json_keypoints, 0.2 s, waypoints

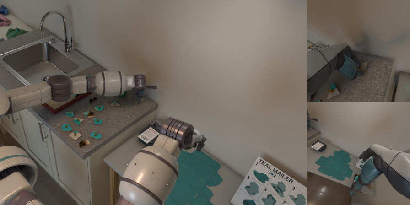R 606 -572 1354, 0 0 -100, 100 0 0, 119, tips 21 -14 152, 30 130 154, 6 130 155. L 1023 107 941, 0 -1 -100, -60 -80 0, 5, tips 21 -39 153, 24 -76 155, 9 -54 93. Base. Camera -73 -968 2286, 57 49 -66, 71 -70 10
{"right": {"points": [606.5, -571.7, 1473.7, 536.7, -571.7, 1353.9, 675.7, -571.7, 1353.5], "thumb": [21.3, -13.6, 151.9], "index": [29.9, 129.6, 153.6], "middle": [5.8, 130.3, 154.5]}, "left": {"points": [1023.1, 108.1, 1061.2, 1015.7, 97.4, 941.3, 1030.9, 117.6, 941.2], "thumb": [21.5, -39.2, 153.5], "index": [23.9, -75.7, 155.2], "middle": [8.8, -54.1, 92.7]}, "base": [0.0, 0.0, 0.000]}

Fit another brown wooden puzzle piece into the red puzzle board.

{"right": {"points": [605.8, -571.0, 1474.7, 536.0, -571.0, 1354.9, 675.0, -571.0, 1354.5], "thumb": [21.2, -13.5, 151.9], "index": [30.0, 129.5, 153.6], "middle": [5.7, 130.2, 154.5]}, "left": {"points": [1022.9, 108.2, 1057.2, 1017.3, 99.4, 937.3, 1029.4, 115.5, 937.2], "thumb": [21.5, -44.2, 153.5], "index": [24.9, -69.7, 155.2], "middle": [8.0, -54.1, 92.4]}, "base": [0.2, 0.0, 0.000]}
